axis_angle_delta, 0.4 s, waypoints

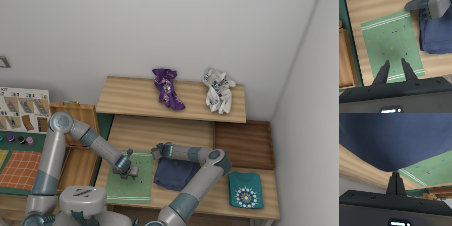R 708 -129 29, 47 48 -74, -68 73 4, 1. L 475 -28 101, 25 3 -97, -5 -100 -4, 43. Base. Camera -332 -358 1637, 64 8 -76, 11 -99 -1

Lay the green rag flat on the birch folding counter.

right position: 0.0 0.0 0.0; gripper: 0.1
left position: 7.0 6.3 -0.5; rotation: -0.34 -0.85 -0.40 11.8
base: 0.0 0.0 0.0
